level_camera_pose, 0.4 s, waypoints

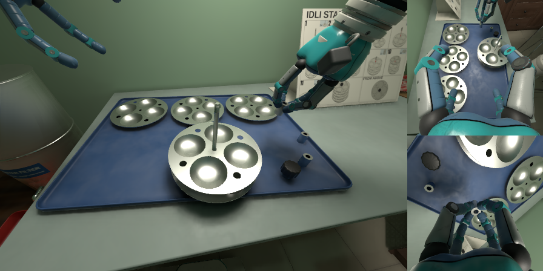R 169 140 253, -24 95 20, -9 -23 97, 12, tips 0 -12 123, 14 0 122, 0 14 123, -12 0 123. L -168 15 263, 78 62 7, 49 -56 -67, 114, tips 0 64 123, 64 0 123, 0 -64 123, -64 0 123. Base. Head -6 42. Camera 257, 0 67 74, 100 0 0
R542535313476595520491477597012t500500500i500500500m500500500r500500500 L458504316578562507549444433114t500500500i500500500m500500500r500500500 B500500500 E500500

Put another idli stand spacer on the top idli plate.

R515514300481595524509478597000t500509496i491500496m501488494r513500493 Lt500501500i499500500r500500501
